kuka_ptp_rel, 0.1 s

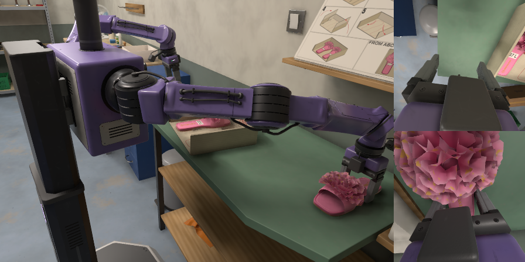R joints 97 53 56 42 -40 -89 -162, 573 -571 833, -1 0 -100, 12 99 0, 72. L joints 139 61 43 113 -52 -85 57, 494 287 967, 17 -3 -98, -18 -98 0, 94. Torso joints 699. Base. Camera -194 -826 1335, 54 72 -44, 81 -59 2

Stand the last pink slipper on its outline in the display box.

R: PTP_REL {A1 2.51, A2 1.96, A3 -1.11, A4 4.61, A5 -1.29, A6 0.54, A7 4.61}
R: GRIP(64.0)
L: PTP_REL {A1 0.09, A2 0.13, A3 -0.03, A4 0.11, A5 -0.03, A6 -0.05, A7 0.03}
